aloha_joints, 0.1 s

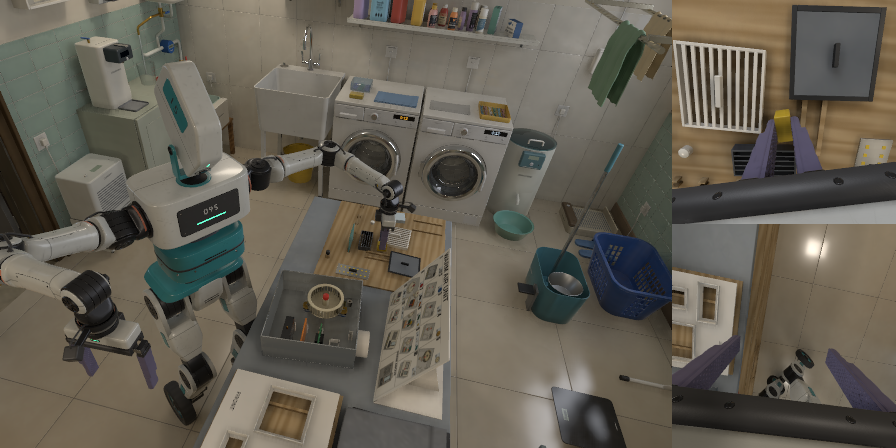R joints 142 58 -127 86 -66 100 -104, 449 -409 270, 0 0 -100, -82 -58 0, 128. L joints 77 87 -83 84 -90 84 41, 381 587 41, -1 0 -100, 69 -72 -1, 21. Torso joints 362. Base. Camera 1095 -477 1105, -53 58 -61, 70 71 7
[1.352, 1.518, -1.454, 1.463, -1.573, 1.475, 0.708, 0.16, 2.471, 1.021, -2.224, 1.502, -1.159, 1.753, -1.819, 1.00, 0.362, 0.000, 0.000, 0.000]

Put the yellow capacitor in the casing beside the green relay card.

[1.388, 1.521, -1.411, 1.467, -1.579, 1.553, 0.709, 0.00, 2.471, 1.021, -2.224, 1.502, -1.159, 1.753, -1.819, 1.00, 0.362, 0.000, 0.000, 0.000]
